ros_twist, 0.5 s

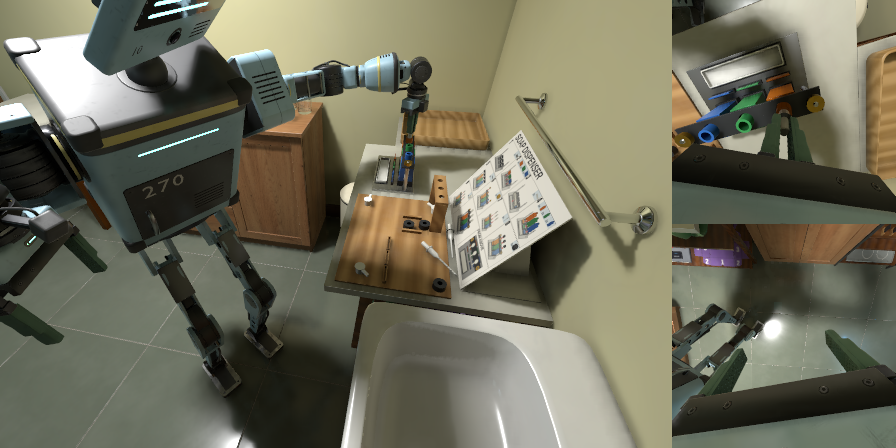R 363 -274 296, 10 12 -99, 75 -66 -1, 110. L 226 801 163, -1 1 -100, -5 100 1, 11. Base. Camera 823 -210 657, -54 54 -64, 72 70 -1

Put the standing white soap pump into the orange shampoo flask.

right_twist: {linear: {x: 0.000, y: 0.000, z: 0.000}, angular: {x: 0.00, y: 0.00, z: 0.00}}
right_gripper: {position: 0.110}
left_twist: {linear: {x: 0.000, y: 0.000, z: -0.021}, angular: {x: 0.00, y: 0.00, z: 0.00}}
left_gripper: {position: 0.007}
cmd_vel: {linear: {x: 0.000, y: 0.000}, angular: {z: 0.000}}
